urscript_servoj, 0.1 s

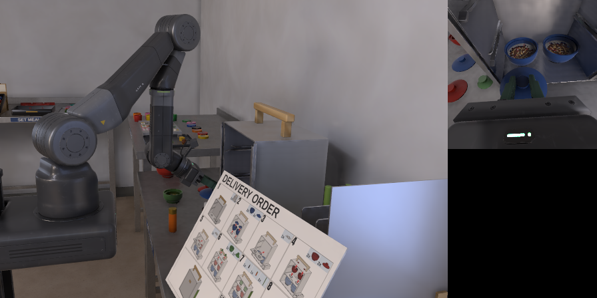R joints -28 59 123 -152 59 1, 494 198 870, 84 0 -54, 0 -100 0, 28. Torso joints 508. Base. Camera 167 -1004 1306, 27 93 -24, 96 -28 3
servoj([-0.4926, 1.0331, 2.1464, -2.6573, 1.0294, 0.0227])
rq_move(190)
set_torso([0.508])
set_base([0.000, 0.000, 0.0000])

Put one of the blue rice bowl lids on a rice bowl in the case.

servoj([-0.4509, 1.0304, 2.0841, -2.6817, 0.9725, -0.0112])
rq_move(255)
set_base([0.000, 0.000, 0.0002])
